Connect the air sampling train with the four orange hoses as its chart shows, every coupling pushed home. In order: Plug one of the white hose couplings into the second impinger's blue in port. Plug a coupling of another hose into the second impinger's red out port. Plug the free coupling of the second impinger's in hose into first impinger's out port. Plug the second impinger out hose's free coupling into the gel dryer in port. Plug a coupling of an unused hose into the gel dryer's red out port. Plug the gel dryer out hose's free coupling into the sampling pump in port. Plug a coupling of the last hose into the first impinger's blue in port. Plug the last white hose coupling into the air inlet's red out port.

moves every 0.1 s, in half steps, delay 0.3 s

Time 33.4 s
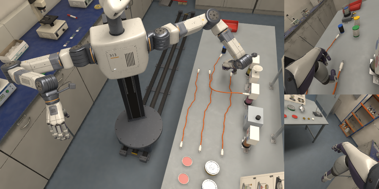C553 R398706364500600500522500402096t515488623i521606624m504606625r487607622l472604602e323675430 L633773501514599507545500411021t517478606i517428608m506456574r490460566l479461559e589681520

hold
hold
hold
L505504503
L511508507
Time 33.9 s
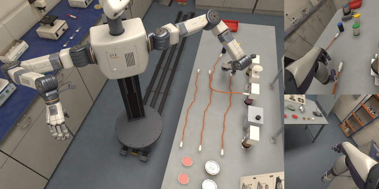C553 R398706364500600500522500402096t515488623i521606624m504606625r487607622l472604602e323676430 L633774501514599507545500411021t517478606i517428608m506456574r490460566l479461559e589681520

L518516509
L522526511501498502500
L520538509e524494453
L518544509e525492444
L511540504e520494451
L504530502t501495500i501505500e516498462
